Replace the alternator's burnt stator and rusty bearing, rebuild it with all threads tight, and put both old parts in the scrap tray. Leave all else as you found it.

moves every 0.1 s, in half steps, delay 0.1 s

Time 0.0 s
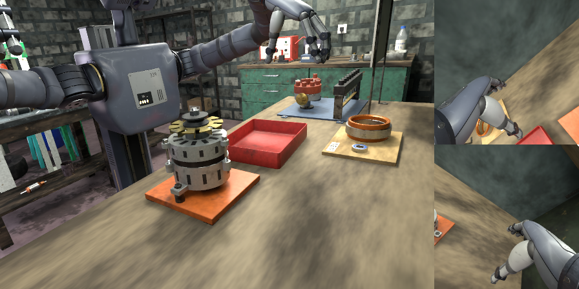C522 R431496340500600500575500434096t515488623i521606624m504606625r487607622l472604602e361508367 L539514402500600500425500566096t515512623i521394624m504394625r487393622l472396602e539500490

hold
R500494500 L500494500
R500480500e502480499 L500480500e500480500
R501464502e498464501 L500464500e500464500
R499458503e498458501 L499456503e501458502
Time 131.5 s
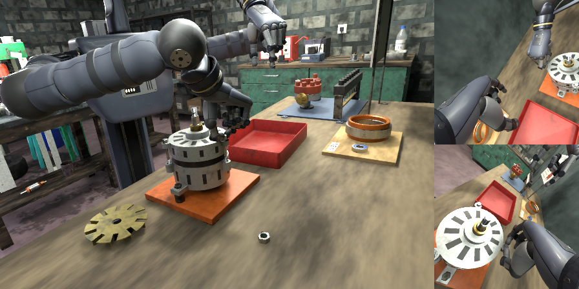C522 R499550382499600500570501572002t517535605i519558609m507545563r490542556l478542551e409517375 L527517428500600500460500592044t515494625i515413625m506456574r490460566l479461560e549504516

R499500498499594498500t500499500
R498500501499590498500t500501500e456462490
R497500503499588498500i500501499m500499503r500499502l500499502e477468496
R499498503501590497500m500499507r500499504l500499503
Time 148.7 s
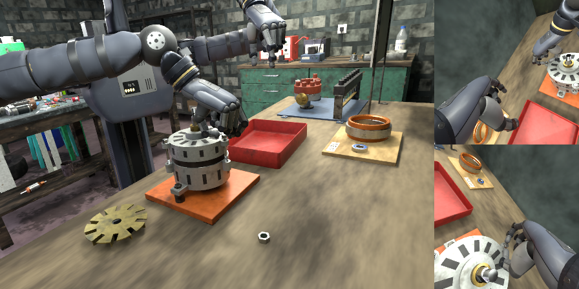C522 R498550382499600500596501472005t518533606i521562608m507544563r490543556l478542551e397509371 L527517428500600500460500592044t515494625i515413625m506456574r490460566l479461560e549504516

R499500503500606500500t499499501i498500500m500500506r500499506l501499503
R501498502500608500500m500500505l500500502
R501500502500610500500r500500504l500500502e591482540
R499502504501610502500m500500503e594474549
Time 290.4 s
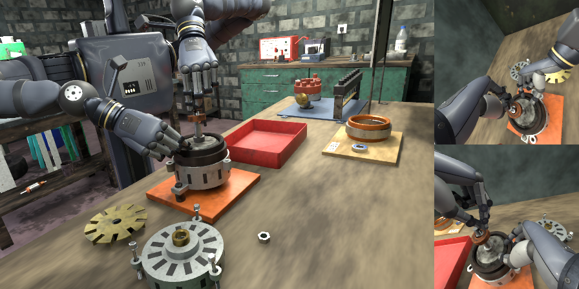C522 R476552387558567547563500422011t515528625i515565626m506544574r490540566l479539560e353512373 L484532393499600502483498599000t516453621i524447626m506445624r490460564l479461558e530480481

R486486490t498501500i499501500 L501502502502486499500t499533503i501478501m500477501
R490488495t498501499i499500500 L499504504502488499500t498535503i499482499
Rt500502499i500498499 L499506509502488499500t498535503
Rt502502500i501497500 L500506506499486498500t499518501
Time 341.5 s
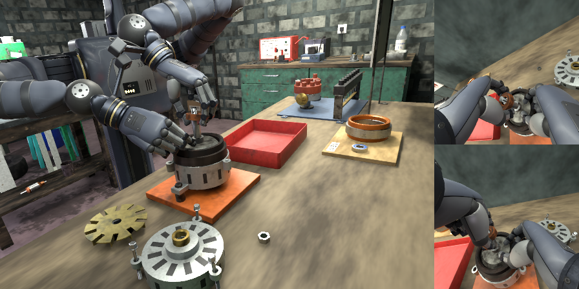C522 R478551389559566546562499422007t516531625i515563625m506544574r490540566l479539560e355514372 L483541394506600498405506529025t515470624i524431625m506430625r490458556l478458551e509477461

hold
hold
L502486499t502480494i498512497m499509497
Ri498503501 L502482499t502476492i498514496m499511496
Lt502475491m499512495r500499500
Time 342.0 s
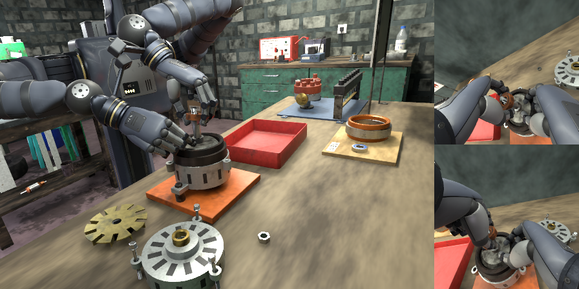C522 R478551389559566546562499422008t516531624i515563625m506544574r490540566l479539560e355514372 L483541394507600498405507529025t515470624i524431625m507430625r490457556l478458551e509477461

hold
hold
L500482500t503472489i498515496m500513495
L500480500t503470488i498516495m500514494
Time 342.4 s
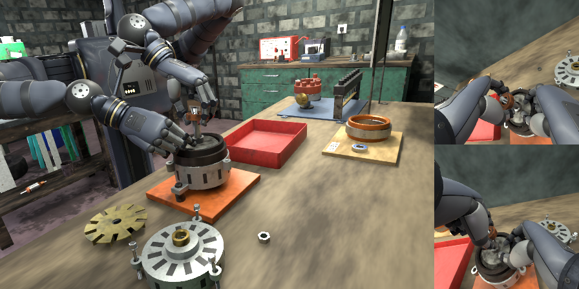C522 R478551389559566546562499422007t516531624i515562626m506544574r490540566l479539560e355514372 L484541394507600498405507529024t515470624i524431625m506431625r490457556l478458551e509477461

L500478500t503470487
Ri498504500 L501478502
Rt490496500 L501478502
hold
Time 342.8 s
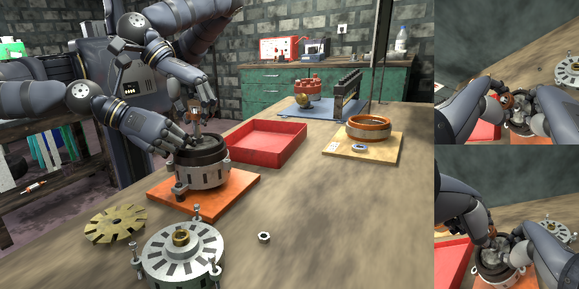C522 R478551389559566546562499422007t516531624i515563626m506544574r490540566l479539560e355514372 L483540394507600498405507529024t515470624i525431626m506431625r490457556l478458551e509476461

hold
hold
Lt503472488i497516495m499513494
L501480502
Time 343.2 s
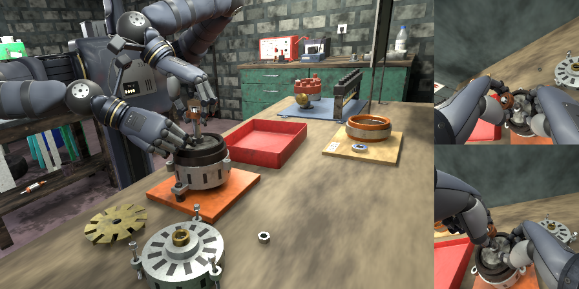C522 R478551389559566546562499422008t517531624i515563625m506544574r490540566l479539560e355514372 L483540394507600498405507529024t515469623i525431626m506431625r490457556l478458551e509476461

L501478502t503473489i497515495
L501478502
Ri498504501
L503502501t501484494i500507499m500506499
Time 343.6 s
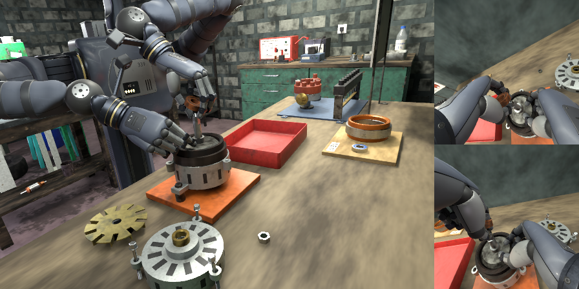C522 R478551389559566546562499422008t517531624i515564625m506544574r490540566l479539560e355514372 L483536394507600497405508529003t516458620i522440622m506440621r490457556l478458551e509475462

Rt490495500
Ri499502501 Lt501484493i499508498m500506498
Lt501481492i499509498m500508497
Ri499501500 L502504499
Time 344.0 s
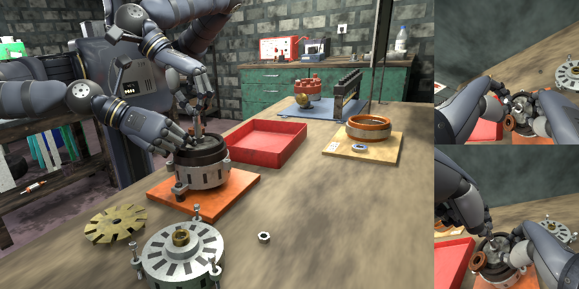C522 R478551389560566546562498422008t516531624i515564626m506544574r490540566l479539560e355514372 L483536394507600497405508529001t517458621i523442623m506441622r490457556l478458551e509475462

L502500499t501485494i499506498m500506498
Lt500495498i499501499m500502499
Rt490495500 Lt500501499i499498499m500499499
Lt500502499i500497500m500498499
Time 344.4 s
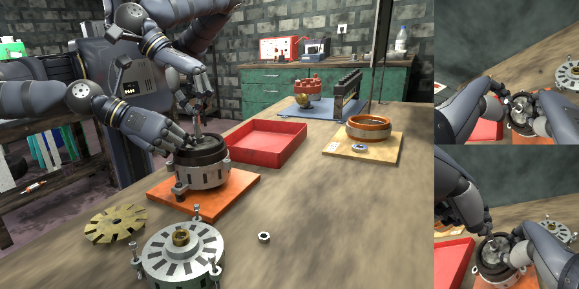C522 R478551389560566546562498422008t516531624i515564626m506544574r490540566l479539560e355514372 L483535394507600497405508529002t516459622i523443624m506441623r490457556l478458551e509474462

L503506501503500501500t500502499i500496500m500496499
Lt500503500i500495501m500496501
Lt499516502i500488501m500488502r500502503l500501504
Ri499501500 Lt499519502r500501503l500501503
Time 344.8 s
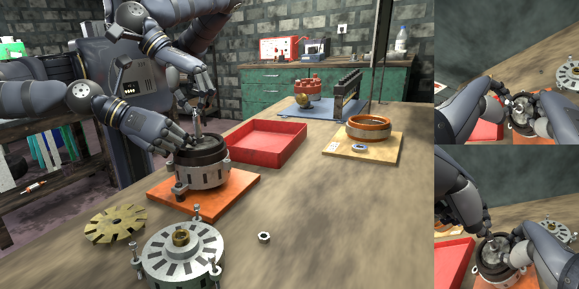C522 R478551389560566546562498422008t516531624i515563626m506544574r490540566l479539560e355514372 L484535394507600497404508529010t517463621i523438624m506437622r490457556l478458551e509474462

L499504498t499514502i501492501m501492502r500502506l501502505
Lr500501504l500500503
Li500498501l500499503
Lr500500502l500500502
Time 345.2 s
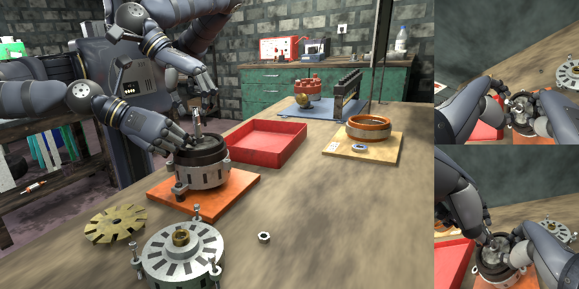C522 R478551389560566546562499421008t516530624i515563625m506544574r490540566l479539560e355514372 L484535395507600497404507529038t515480624i524427625m506426625r490459562l478460556e509474462

L501500497t500503500i500496500m500497500r500500502
L501488497501510502500t500506500i500494500m500494500r500500502
Rt489497500 L502472499502520506500m500494500r500500502l501500501e514482522
L504464501504524505500i500497500
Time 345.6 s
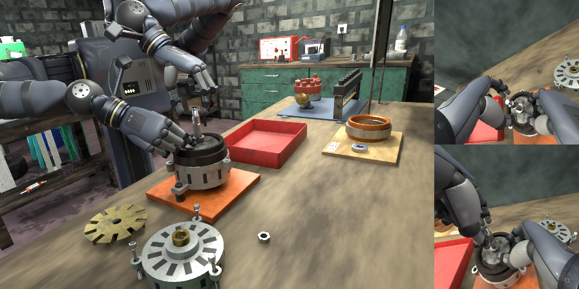C522 R478551389560566546562499421008t516530624i515563625m506544574r490540566l479539560e355514372 L483533394506600498406506534048t515484624i524422626m507422625r490459564l478460558e510474463

L504464499504524505500
L503468497503522508500l500501501
L503474497502520506500
L503484497501512504500
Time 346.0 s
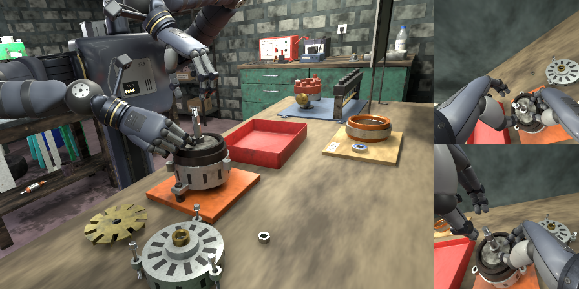C522 R478551389560566546562499421008t516530625i515563625m506544574r490540566l479539560e355514372 L483526395501600499413501549052t515486624i524420626m507420625r490459565l479461559e514471468

hold
L501502497500500500500
Ri498500500
Rt489492499i498505500 L501502502t500502500i500498500m500498500
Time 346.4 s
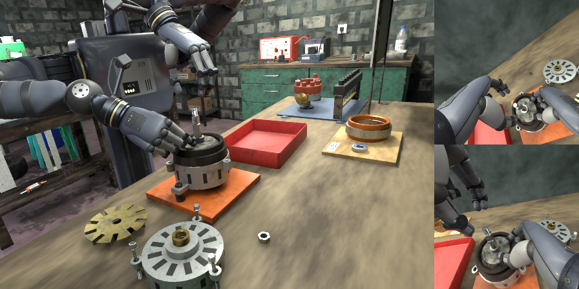C522 R478551389560566546562499421008t516530625i515563625m506544574r490540566l479539560e355514372 L483524395500600500415500553052t515486624i524420626m507420625r490459565l478461560e515471469

Rt490484499i498514500 L497508522500496500500
Rt490482499i498516500 L493516545500492500500
Rt490481500i498517501 L489522564500490500500
Rt490483499i498514500 L488526572500488500500e513488523
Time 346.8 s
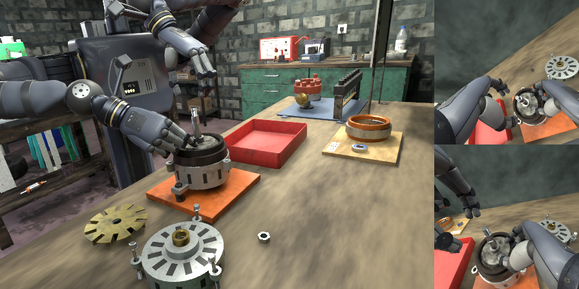C522 R478551389560566546562499421019t516523624i515571625m506544574r490540566l479539560e355514372 L482527402500600499413501549055t515488624i524418626m507418625r490459565l478461560e516470471

Ri498511500 L487532575503488501500
R500514500499500504500t489488500i501500500 L486538573503486501500
R499496496495496508500t489490500i500497500e506476498 L483546572503486501500e505504502
R495474493490492512500t496497501i501496500 L485554569500486500500e503504497
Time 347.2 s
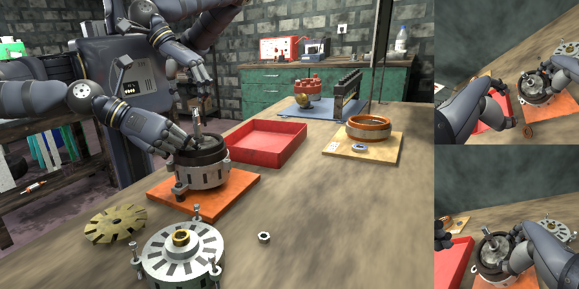C522 R478552389558567546562500422032t514515624i515579625m506544574r490540566l479539560e356514372 L479534418500600499409500540055t515488624i524418626m507418625r490459565l478461560e519469475

R491460493488492513500t502520497i502480496m500500498r500500498l500501498 L485560565500486500500e500510489
R490456491487492511500t508539491i505466490m500500497r500500497l501500497 L484564557502486499500
R490458484490490512500t508543485i505463485m500500497l501500497 L489570540
R488462479490490512500t501487503i498516504m500500502r500500502l500500501 L496574523
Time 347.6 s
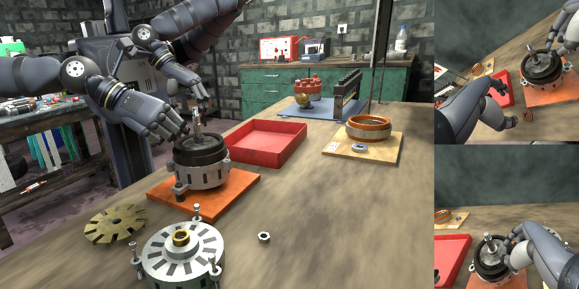C522 R476544387549576543567499426000t515540619i518552619m506544572r491540564l479539558e356505373 L475548432501600499405501531055t515488624i524418626m507418625r490459565l478461560e519471473

R485468476490492512500r500500502l500500502 L500574511501498502500
R484472478491492510500 L499572504
R489482487494494506500r499500501l500500501 L498562501500500500500
L498548501
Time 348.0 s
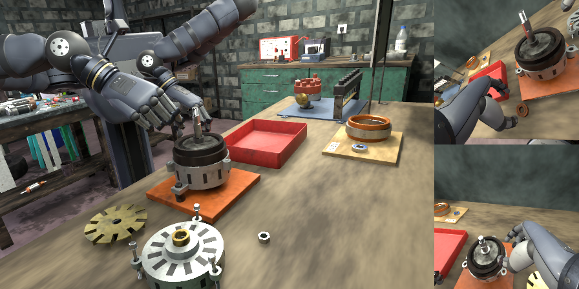C522 R473537382540582540572500430023t515521624i516573625m506543574r491540565l479539559e355500374 L475564434500600500405500530055t515488624i524418626m507418625r490459565l478461560e519480466

L500526500
hold
hold
hold
hold
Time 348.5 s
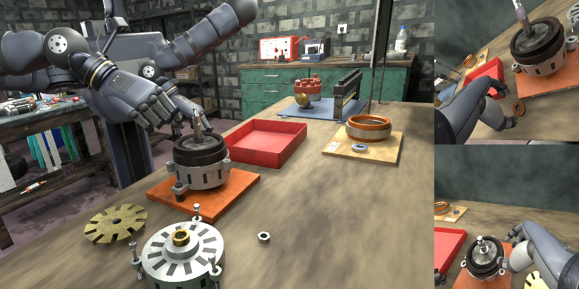C522 R472537382539583540572500430025t515519624i515574625m506543574r490540566l479539560e355499374 L475568434500600500405500530055t515488624i524418626m507418625r490459565l478461560e518484463

hold
L500502500
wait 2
L498500501
hold
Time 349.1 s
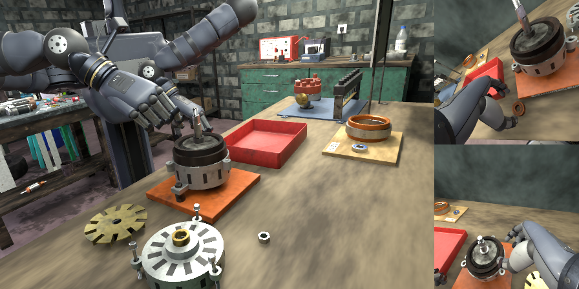C522 R472537382539583540572500430025t515519624i515574625m506543574r490540566l479539560e355499374 L475569434500600500405500530055t515488624i524418626m507418625r490459565l478461560e518484463

hold
L501520502e495506493
L499540504
L499544504
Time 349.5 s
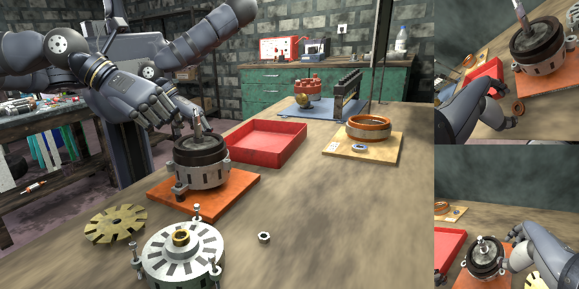C522 R472537382539583540572500430025t515519624i515574625m506543574r490540566l479539560e355499374 L475570434500600500405500531055t515488624i524418626m507418625r490459565l478461560e517484463

L500542500
L500538500
L501532502e503534490
L501520502e507526495
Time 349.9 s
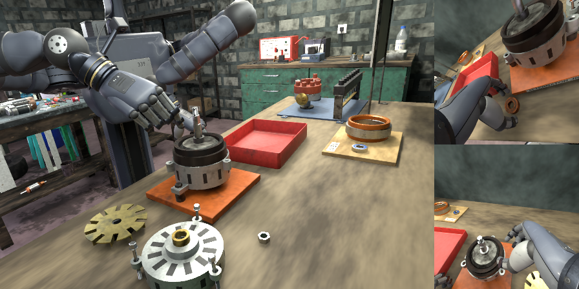C522 R473537382539583540572500430025t515519624i515574625m506543574r490540566l479539560e355499374 L475579434500600500405500530055t515488624i524418626m507418625r490459565l478461560e516491459

hold
L500500500
Lt500495500i500504500m500504500
Lt500494500i500505500m500505500
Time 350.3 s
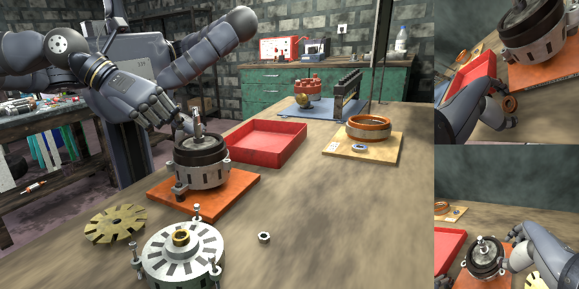C522 R473537382539583540572500430025t515519624i515574625m506543574r490540566l479539560e355499374 L475582434500600500405500531055t515488624i524418626m507418625r490459565l478461560e517494458

Li500505500m500505500
Lt500496500i500505500m500505500
Lt500497500i500505500m500505500
Lt500497500i500506500m500505500
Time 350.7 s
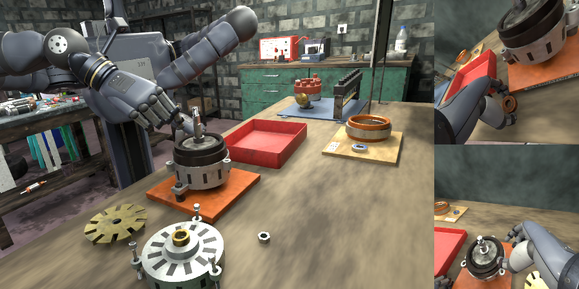C522 R473537382539583540572500430025t515519624i515574625m506543574r490540566l479539560e355499374 L475582434500600500405500530042t515482624i524425626m507425625r490459565l478461560e517494458

Lt500496500i500506500m500505500
Lt500496500i500506500m500505500
Lt500501500i500501500m500502500
Lt500493499i500504499m500502499
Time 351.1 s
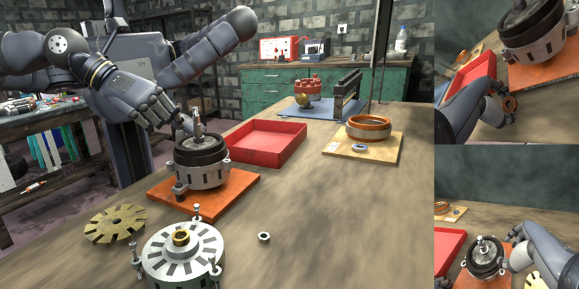C522 R473537382539583540572500430025t515519624i515574625m506543574r490540566l479539560e355499374 L475582434500600500405500530035t515480625i524430626m507430626r490459565l478461560e517494458

Lt501485497i499507498m499505498r500500497l501500497
Lt502480495i499509497m499508497
Lr500500497
Lt502481496i499511498m500509497r500500497l501499497
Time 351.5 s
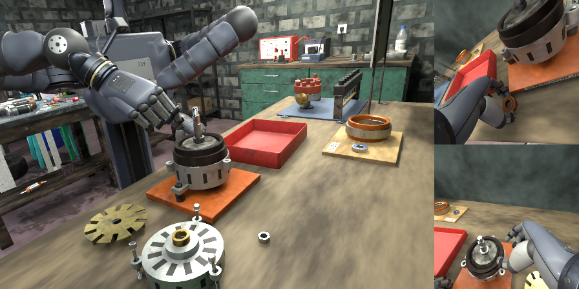C522 R473537382539583540572500430025t515519624i515574625m506543574r490540566l479539560e355499374 L475582434500600500405500530033t515478624i524430625m506430625r490459563l479461557e517494458

Lt501488498i499508499m500507498
Lr500500497l500500498
Lr500500497l500500498
L500496500t501486497m500506498l500500498
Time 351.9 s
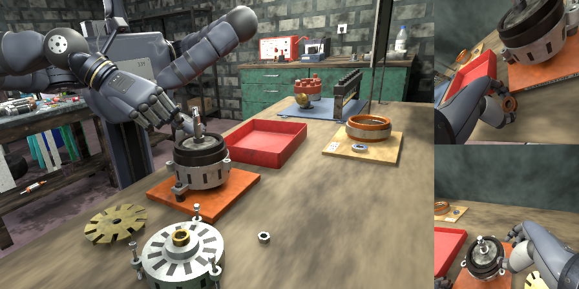C522 R473537382539583540572500430025t515519624i515574625m506543574r490540566l479539560e355499374 L475582434500600500405500530033t515479624i524431626m506430625r490459560l479460554e517494458

L500478500
L500456500r500499498l500499499
L500444500
L501442502502500499500t501485497i499508498l500499499
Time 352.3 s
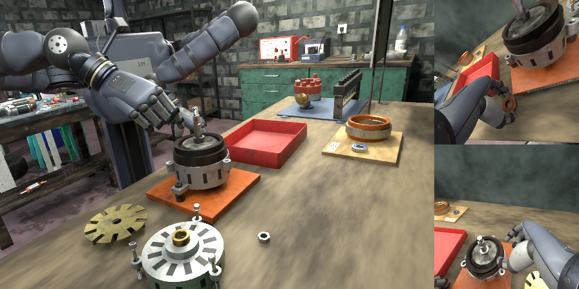C522 R473537382539583540572500430025t515519624i515574625m506543574r490540566l479539560e355499374 L475576434500600500405500530033t515479624i524431626m506430625r490459557l479460552e518491460

L500448500t501483497i499509498m500507498r499499499l500499499
L500456500t501482496i499510498m500508498
L500474500t502481495i499510497m500509497r499498499
hold
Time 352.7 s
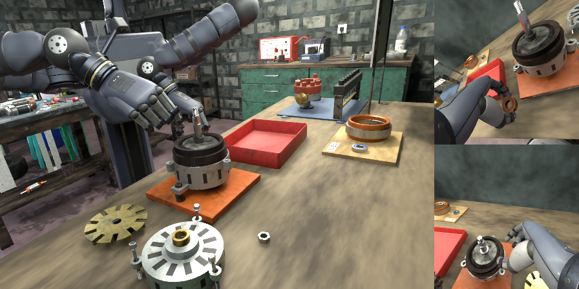C522 R472537382539583540572500430025t515519624i515574625m506543574r490540566l479539560e355499374 L475565434500600500405500530033t515478624i524431626m506430625r490458556l478459551e519484464

hold
hold
L524500502500506500500
L552500503500514500500
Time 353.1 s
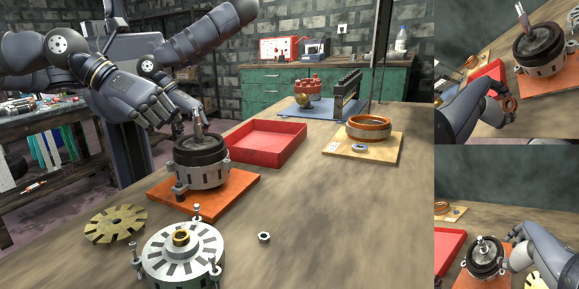C522 R472537382539583540572500430025t515519624i515574625m506543574r490540566l479539560e355499374 L475565434500600500405500531033t515478624i524431625m506430625r490457556l478458551e519484464

L580502505500520500500e564492577
L598502505498524501500e572494599
L602502506498526501500e573502614
L599504505500526500500e563510615
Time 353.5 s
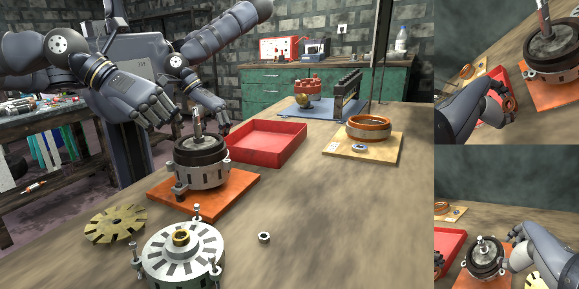C522 R473537382539583540572500430025t515519624i515574625m506543574r490540566l479539560e355499374 L494565435500600500411500546033t515478624i524431625m506430625r490457556l478458551e532483480

L582508504500522500500e545518596
L561514504499518498500e529516568
L537520502499510498500
L519524500500504500500
